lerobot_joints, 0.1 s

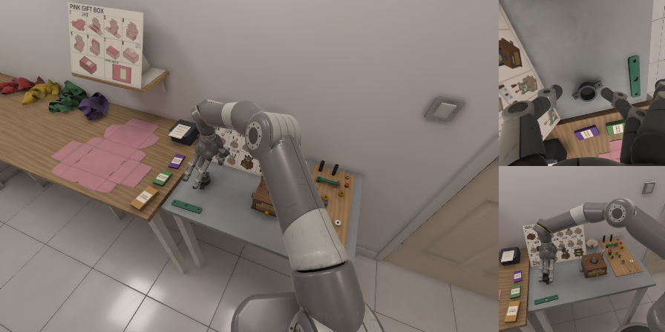R joints -10 64 25 59 -45 73 -123, 721 273 122, -2 1 -100, -73 69 2, 71, tips 0 -48 176, 30 124 157, 0 46 178, -30 124 157. Torso joints 812. Base. Camera 19 152 900, 67 -4 -74, -6 -100 0
{"j1.pos": -9.7, "j2.pos": 64.4, "j3.pos": 25.4, "j4.pos": 58.7, "j5.pos": -45.0, "j6.pos": 73.3, "j7.pos": -123.4, "grip.pos": 47, "thumb_x.pos": 0.0, "thumb_y.pos": -48.2, "thumb_z.pos": 175.8, "index_x.pos": 30.3, "index_y.pos": 124.2, "index_z.pos": 157.1, "middle_x.pos": 0.0, "middle_y.pos": 46.3, "middle_z.pos": 178.0, "ring_x.pos": -30.3, "ring_y.pos": 124.0, "ring_z.pos": 157.3, "t1.pos": 812.0, "forward.pos": 0.0, "left.pos": 0.0, "turn_left.pos": 0.0}

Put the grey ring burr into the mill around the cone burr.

{"j1.pos": -14.3, "j2.pos": 71.7, "j3.pos": 24.6, "j4.pos": 48.4, "j5.pos": -46.3, "j6.pos": 75.6, "j7.pos": -125.7, "grip.pos": 47, "thumb_x.pos": 0.0, "thumb_y.pos": -48.7, "thumb_z.pos": 175.9, "index_x.pos": 30.3, "index_y.pos": 123.8, "index_z.pos": 157.2, "middle_x.pos": 0.0, "middle_y.pos": 46.7, "middle_z.pos": 178.1, "ring_x.pos": -30.3, "ring_y.pos": 123.7, "ring_z.pos": 157.4, "t1.pos": 812.0, "forward.pos": -0.2, "left.pos": 0.0, "turn_left.pos": 0.0}
